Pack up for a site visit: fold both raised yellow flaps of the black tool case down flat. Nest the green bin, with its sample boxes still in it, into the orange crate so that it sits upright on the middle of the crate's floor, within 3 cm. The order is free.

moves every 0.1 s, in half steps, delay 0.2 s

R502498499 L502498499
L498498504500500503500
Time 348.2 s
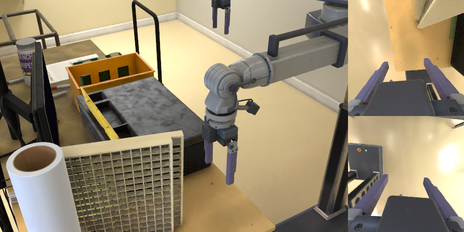C533 R548660671500600500453500588080e568598656 L524660434500600500452500588080e546598446

L491498512498500504500
L477498527494500509500
L465496541492500516500
L451492558488500524500
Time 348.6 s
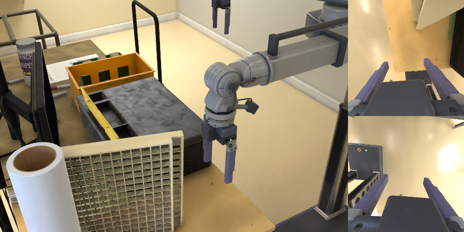C533 R548660671500600500453500588080e569598656 L522660437497600498452500588080e546598450

L437488574484500529500
L429482582482500533500
L425476587481500534500
L425470587481500534500
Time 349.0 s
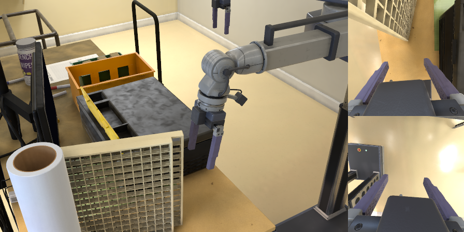C533 R548660671500600500453500588080e568598656 L509658451478597488452500588080e547598468

L425464587482500536500
L421462581484500532500
L416462575484500529500
L409464565486500525500
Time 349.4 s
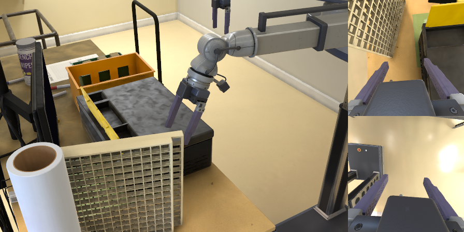C533 R548660671500600500453500588080e568598656 L494652469456587476452501588080e546598490

L403466557489500523500
L396470547491500519500
L392474540493500515500
L389476538492500513500
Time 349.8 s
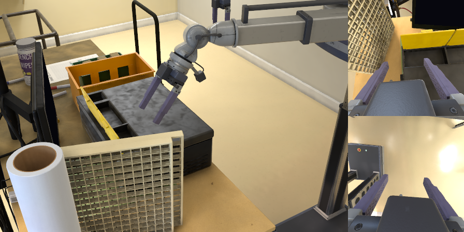C533 R548660671500600500453500588080e568598656 L474646482444576469452500588080e534598504

L389476538492500513500
L391476538492500513500
L395476536495500514500
L405476530494500512500
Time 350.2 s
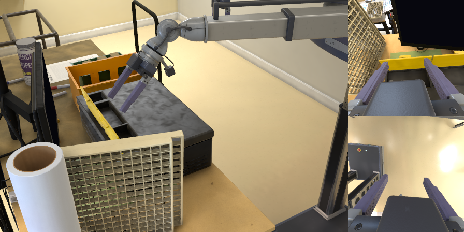C533 R548660671500600500453500588080e568598656 L451641490437569465452501587080e515598513

L421478524496500511500
L444484519496500508500
L464488512
L481492504500502503500
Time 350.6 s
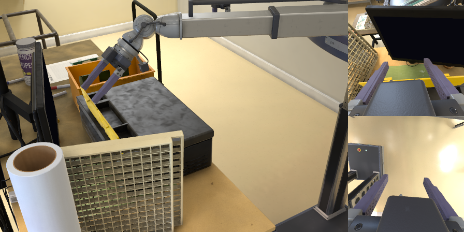C533 R548661671500600500453500588080e568598656 L434638496433564462451500587080e501598520

hold
hold
L502496499
hold
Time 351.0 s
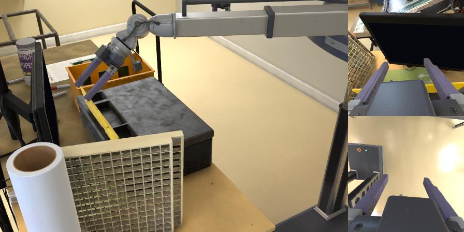C533 R548660671500600500453500588080e569598656 L431637497432563463452500588080e499598520

hold
hold
L505496496
L505496494
L504496495500500500500
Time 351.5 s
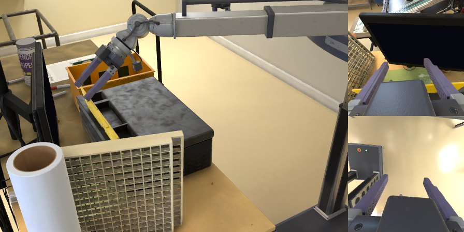C533 R548661671500600500453500588080e568598656 L431637497432563463452500588080e499598521

hold
hold
R502502499 L503502498
R502514499e500516500 L503514498e498516501
R502530499e500532500 L503532498e498532501
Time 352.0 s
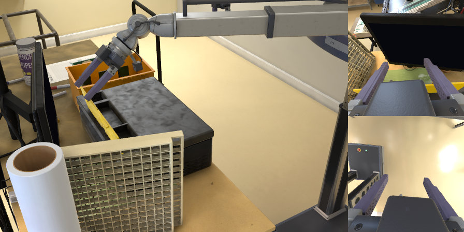C533 R548661671500600500453500588080e568598656 L431637497431562463452500588080e499598520

R502546499e500544500 L500546497e496544501
R500556497e500548500 L500556497e494548499
R502556496e502548499 L500554497e494548499
R502556496e502546499 L503552498e497546500
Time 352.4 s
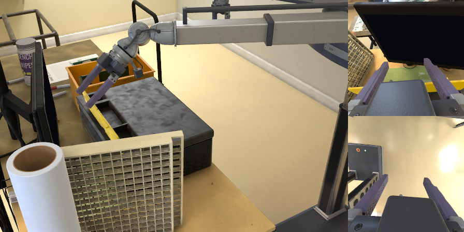C533 R548669671500600500453500588080e568606656 L431646497432563463452500588080e499606520

R503554498e500546500 L503548498e498546501
R502546499e500546500 L503540498e502546503
R502530499e500532500 L502524499e504532505
hold
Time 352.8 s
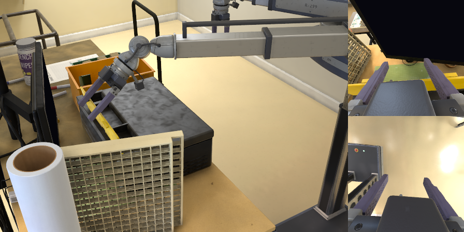C533 R548679671500600500453500588080e568616656 L431656497432563463452500588080e499616520

hold
hold
hold
hold
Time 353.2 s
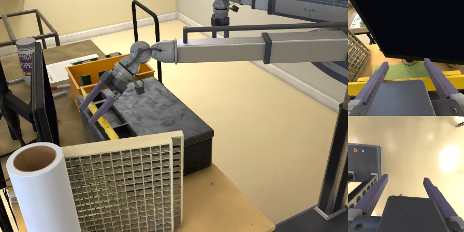C533 R548680671500600500453500588080e568617656 L431657497432563463452500588080e499617520

L508498501
L516498505
L531498515
L543500521
L553504528502500496500
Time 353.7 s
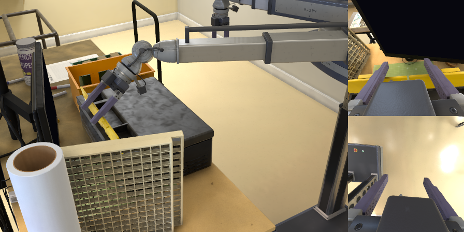C533 R548680671500600500453500588080e568617656 L434657498432563463452500588080e502617522

L558512532502500493500
L554520530506500491500
L550524528508500487500
L545530524511500482500
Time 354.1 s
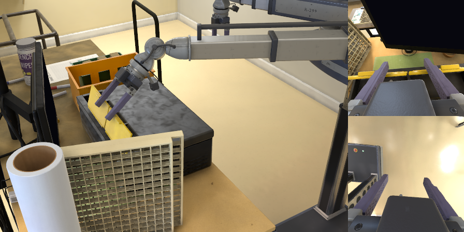C533 R548680671500600500453500588080e568618656 L445659505434566464452500588080e511618526

L539536519513500478500
L528538511514500475500
L518536507514500475500
L511530504512500479500
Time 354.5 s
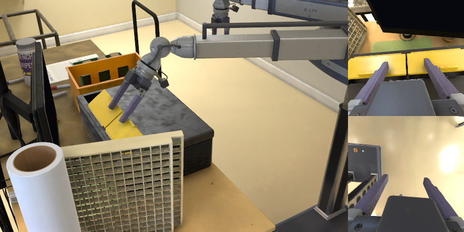C533 R548680671500600500453500588080e568617656 L452666509444577470452500588080e512617527

L508524501510500483500
L506516498508500487500
L503510498506500491500
hold
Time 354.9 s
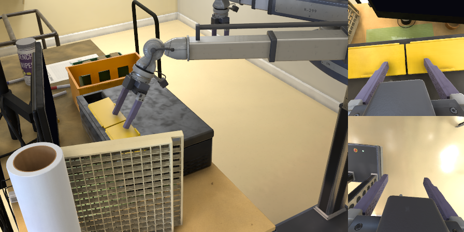C533 R548680671500600500453500588080e568617656 L454671510455586476452500588080e507617525

L500500497500500497500
hold
hold
hold
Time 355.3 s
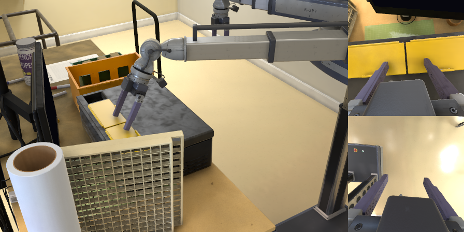C533 R548680671500600500453500588080e568617656 L454672510457587477452500588080e506617524

R490498497500500503500 L503494498498500504500
R476498495500502507460 L506490501496500508500
R455496493498502514460 L512480503492500513500
R436494490497502520460 L519470506490500520500
R412490488496504528500 L534466512488502521500
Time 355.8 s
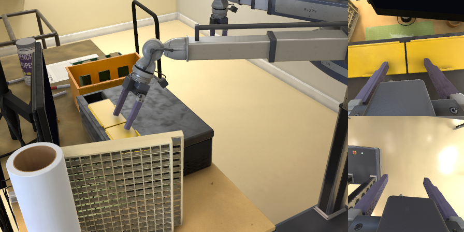C533 R543680670495600500453498589080e567618656 L455671510453584474452500588080e510618526

R395486486497504532460 L549468516490502520500
R384480484495504536460 L568476522493504515500
R379474485495504536460 L585484524496506508500
R379468485494506539463 L597492528498510504500
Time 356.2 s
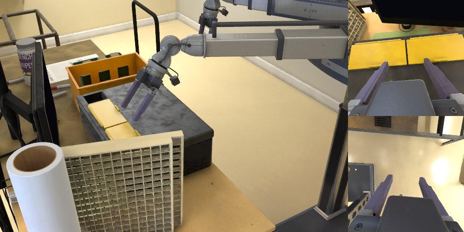C533 R523678668475597497457491590051e559617656 L464665514442576470454500589080e526617531

R379464485493506538500 L603496528498510501500
R382464485492504533500 L603498528500510500500
R382466485493502528500 L601498530500508500500
R383472482494500522500 L601500530500508500500
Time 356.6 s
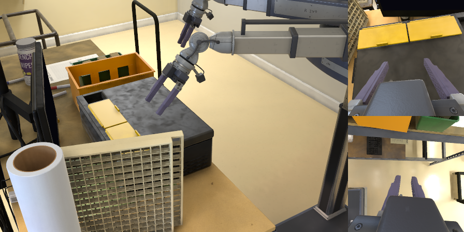C533 R498672665452587494463486592015e549617656 L484664520439574473460500592080e548617534

R384476481493498518500 L604500530500510500500
R387482482493496510500 L604500530502510499500
R387488482492496506500 L603498528500510500500
R390494479493494500500 L592498527500508500500
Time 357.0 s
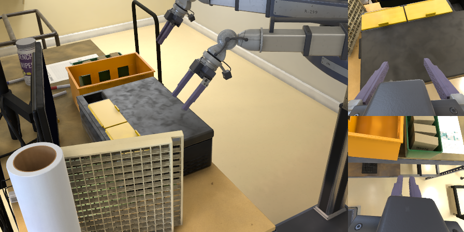C533 R473668662442581489464486592014e532617657 L505664526437574477466500594080e570617537

R395500476495494496500 L578498522500506500500
R400508469497494490500 L558500514502504499500
R409516465501496484500 L539500509500504500500
R418522459503496478500
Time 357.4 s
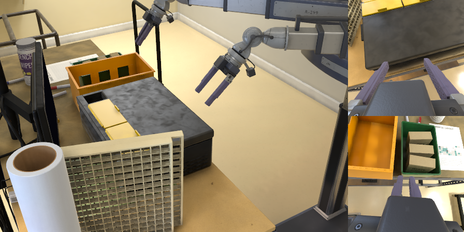C533 R451669658445582484460491591014e509617658 L522664531436574480470500596080e587617539

R425526456505494474500 L507498500
R430524455507494472500
R435522456505496474500
R446516460505496476500
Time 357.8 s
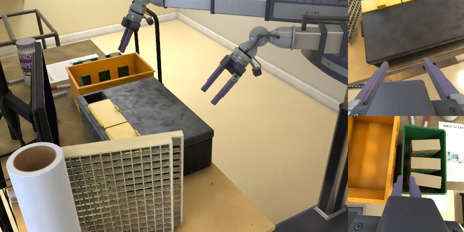C533 R435675650460591485455495589014e484617651 L524664532436574481471500596080e589617540

R457510469503496480500
R472506479503498488500
R482502486501498492500 L502498499
hold
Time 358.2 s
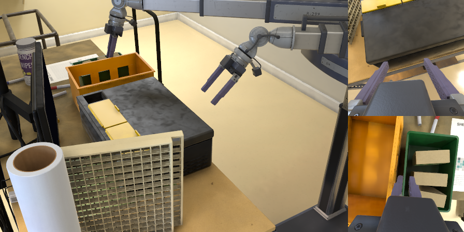C533 R425678643474596487453500588014e466617645 L524664532436574481471500596080e589617539

hold
R502496499
hold
hold
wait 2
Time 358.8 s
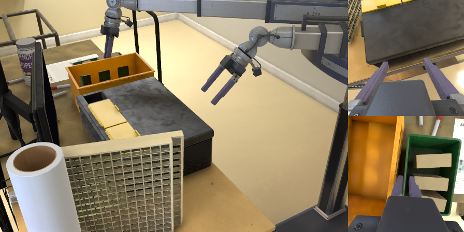C533 R424678643476596486452500588014e463617645 L524664532436574481471500596080e589617540

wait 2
R502500499 L502502499
R502512499e499514498 L502514499e498514501
R502528499e499532498 L502530499e498532501
R502544499e498542497 L502546499e496542501
R502554499e495548496 L502556499e492548499
R502556499e494546495 L502558499e492546499
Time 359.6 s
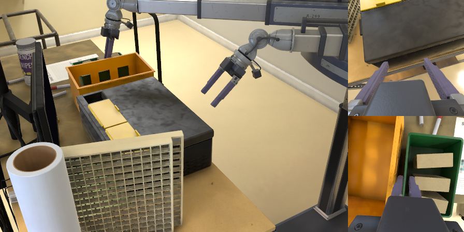C533 R424682643476596486452500588014e463623645 L524668532436574481471500596080e589623540

R503556498e495546496 L502556499e494546499
R503554498500500503500e499546498 L502552499e497546500
R502544499e503546500 L502542499e503546500
R502528499e504532502 L502526499e506532501
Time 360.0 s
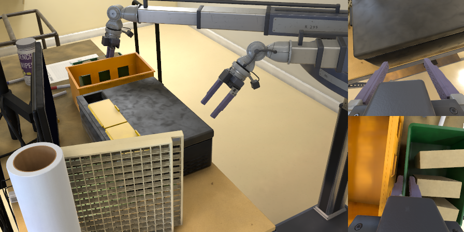C533 R424693643477596487452500588014e463633644 L524679532437575481471500596080e588633539

hold
hold
R502492499500500500486
hold
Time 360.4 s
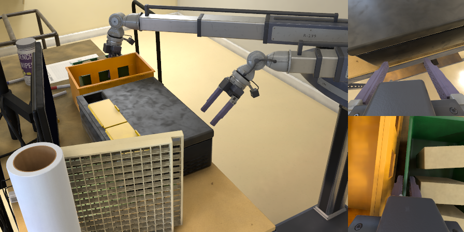C533 R424698643476596487452500588014e464637644 L524684532436574481471500596080e589637540

R502496499503500500500
hold
R502496499504500502500
R500494500505500504500
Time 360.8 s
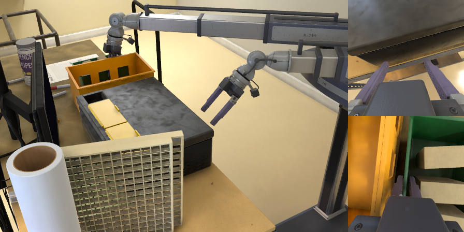C533 R424698643475596488452499588011e464637644 L524684532436574481471500596080e589637540

R502494499508500504500
R500496497505500504500 L502498499
R500494497504500502500
hold
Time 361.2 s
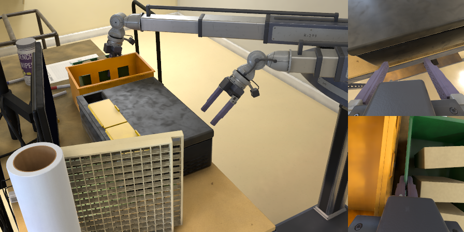C533 R424698643473596493453493588003e466637641 L524684532436574481471500596080e589637540

hold
hold
R502488499e502492499 L503490498e497492500
R503476498e502482499 L503480498e497482500
R503462500e503468498 L503466498e497468500
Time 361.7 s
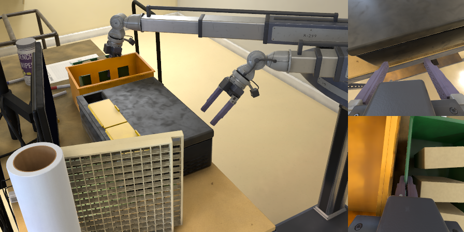C533 R424698643472596493453492588003e465637641 L524684532436574481471500596080e589637540

R504448502505500504500e508460494 L503454498e500460500
R506432501e516454495 L503442498e504454502
R504426499508500504500e518452494 L504436499e505452504
R504428499e512454496 L504438499502500499500e504454502
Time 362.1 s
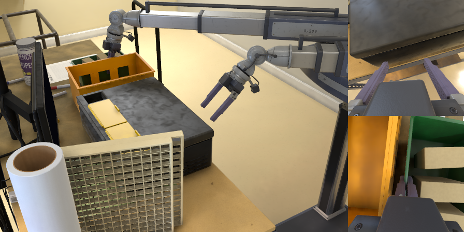C533 R423691643473596492453493588003e466629641 L524677532436574481471500596080e589629539

R503432498e505454496 L503442500e501454502
R503432500e503454500 L502442499e498454501
R503434500506500498500e503454500 L503444498e498454501
R503430500e503454500 L503442498e501454502
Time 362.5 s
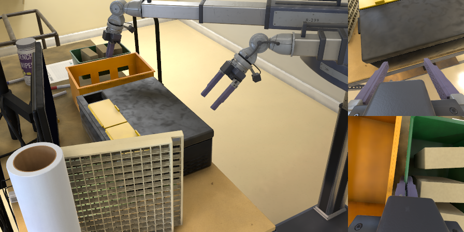C533 R424681643470595493453492588003e467619641 L524666532435573481471500596080e590619540

R504430499e504454499 L503442498e501454502
R504430499e503454500 L503442498e501454502
R504432499e501454502 L504444499e500454503
R503432498e501454502 L504442499e501454502
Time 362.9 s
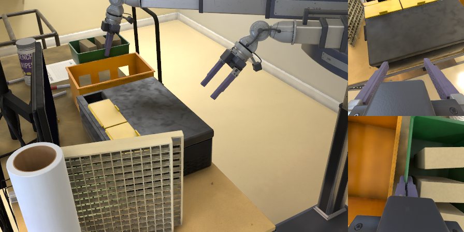C533 R424671643470595493453491588003e467609641 L524656532434573480471500596080e590609540

R503432498e501454502 L504442499e501454502
R504436499e497454500 L503448498e497454500
R503448500e493456500 L503460498e492456499
R503462500e490470500 L503472498e493470500
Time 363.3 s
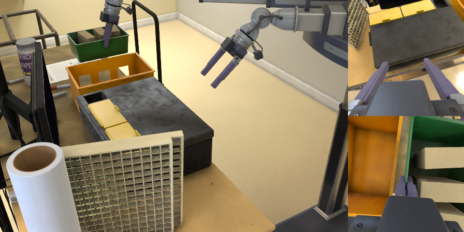C533 R424661643470595493453491588003e467599640 L524646532434573481471500596080e590599540

Re494490499 Le498490501
hold
hold
hold
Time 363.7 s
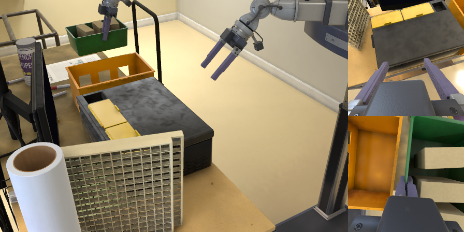C533 R424656643472596494453492588003e466595640 L523642532436575481471500596080e589595539

R507492490
R512492479
R516492461
R521492447505502504500
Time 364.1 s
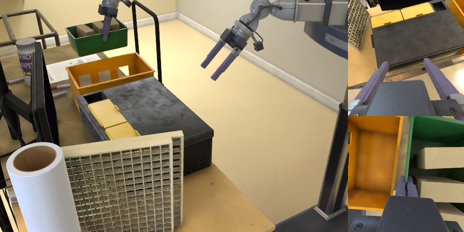C533 R424656641472596494453492588003e467595639 L524642532436575481471500596080e589595539

R528492427
R533492413504502502500
R536492404504502502500
R538492403504504502500
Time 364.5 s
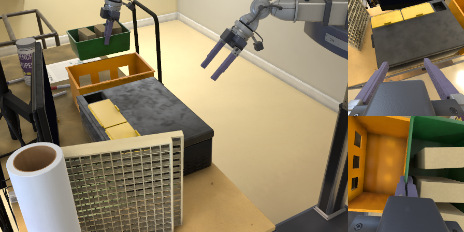C533 R429656627472596495454491588003e472595626 L524642532436575481471500596080e589595539

R538492403
R534492408
R529492421504502502500
R525494437
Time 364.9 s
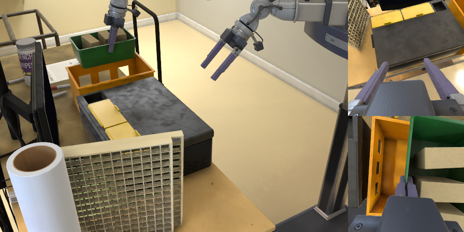C533 R435656607472596495456491589003e479595608 L524642532436575481471500596080e589595539

R520494456
R514494472
R509492488
hold
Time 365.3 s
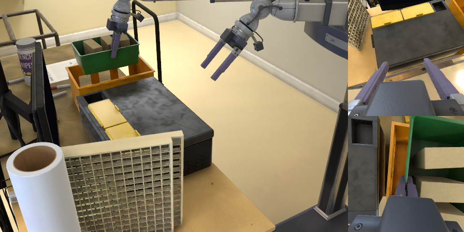C533 R439656597472596496457491590003e482595600 L524642532436575481471500596080e589595539

hold
R504494499
R504500499e503510500 L503504498e501510502
R504510499e503520500 L503516498e501520502
R503524500e501534502 L504530499e500534500
